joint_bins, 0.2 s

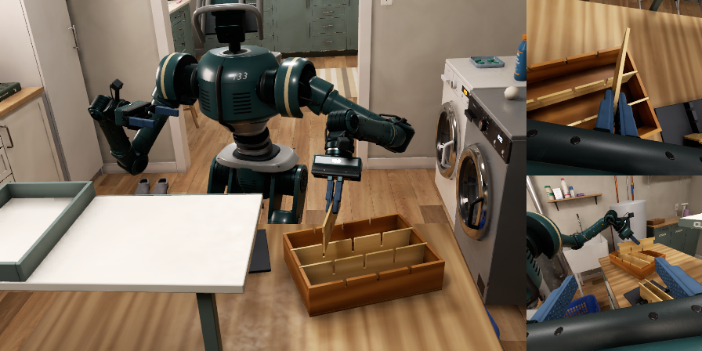R joints 28 22 -2 125 -73 81 -34, 354 -67 1177, -4 100 -7, 100 5 9, 110. L joints -4 67 22 119 -121 79 26, 456 455 1041, 64 8 -76, 14 -99 1, 4. Torso joints 415. Base. Camera 1417 771 1632, -80 -41 -44, -42 90 -7

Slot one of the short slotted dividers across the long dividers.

128 128 128 128 128 128 128 255 114 119 151 126 114 139 136 0 128 128 128 128
